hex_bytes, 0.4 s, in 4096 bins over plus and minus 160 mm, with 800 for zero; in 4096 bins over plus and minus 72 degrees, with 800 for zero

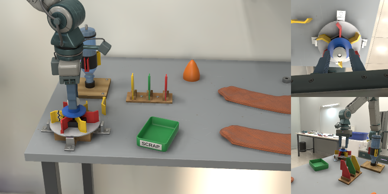R -182 582 1015, 0 100 0, 8 0 -100, 42. Camera 678, 0 49 87, 100 0 0

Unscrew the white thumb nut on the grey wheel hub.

8027FD80180280080CFFE
